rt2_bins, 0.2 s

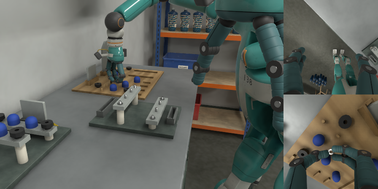R 444 -425 879, -1 -1 -100, 12 -99 1, 5, tips 0 -12 129, 12 10 130, -12 10 131. L 508 232 1076, 0 0 -100, 0 -100 0, 126, tips 0 75 145, 12 -74 147, -12 -74 147. Base. Camera 736 435 1180, -40 -84 -36, -91 42 2

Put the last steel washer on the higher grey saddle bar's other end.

0 129 142 148 128 128 152 255 128 128 128 128 128 128 128 128 128 128 128 128 128 128 128 0 128 128 128 128 128 128 128 128 128 128 128 128
